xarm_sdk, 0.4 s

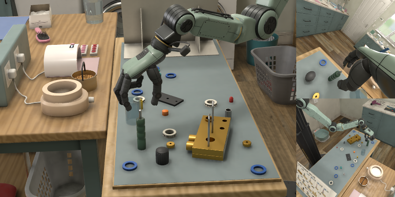R 771 207 167, 0 0 -100, 100 -8 0, 60, tips 20 16 149, 31 95 150, 8 95 150, -13 48 80. Base. Camera 1124 1448 808, -26 -86 -44, -95 31 -3
arm.set_servo_cartesian([770.8, 207.1, 166.9, 179.9, -0.2, 85.2])
arm.set_gripper_position(442)
arm.move_thumb(19.7, 16.4, 148.6)
arm.move_index(31.2, 95.4, 150.1)
arm.move_middle(8.0, 95.5, 149.9)
arm.move_ring(-13.3, 48.3, 80.0)
base.move(0.0, 0.0, 0.0)

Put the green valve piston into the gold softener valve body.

arm.set_servo_cartesian([771.0, 208.4, 164.1, 180.1, -0.1, 85.1])
arm.set_gripper_position(402)
arm.move_thumb(19.7, 20.4, 148.6)
arm.move_index(31.2, 91.3, 150.1)
arm.move_middle(8.0, 91.5, 149.9)
arm.move_ring(-14.0, 48.3, 80.1)
